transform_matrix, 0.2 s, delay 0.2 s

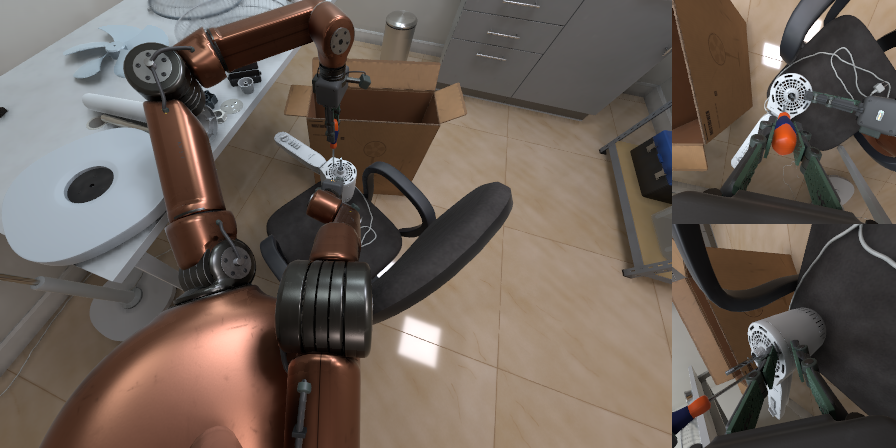R 573 485 578, 46 58 -67, -42 -53 -74, 27. L 592 573 749, 0 2 -100, -70 -71 -1, 27. Camera 357 53 1267, 18 39 -90, 90 -43 0
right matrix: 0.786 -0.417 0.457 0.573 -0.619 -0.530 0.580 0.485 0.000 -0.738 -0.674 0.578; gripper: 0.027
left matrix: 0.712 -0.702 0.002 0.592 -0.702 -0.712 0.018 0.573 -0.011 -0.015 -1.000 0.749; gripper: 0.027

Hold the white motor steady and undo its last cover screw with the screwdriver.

right matrix: 0.787 -0.431 0.442 0.571 -0.617 -0.547 0.566 0.484 -0.002 -0.718 -0.696 0.564; gripper: 0.026
left matrix: 0.970 0.243 -0.005 0.593 0.243 -0.970 0.010 0.575 -0.003 -0.011 -1.000 0.735; gripper: 0.000
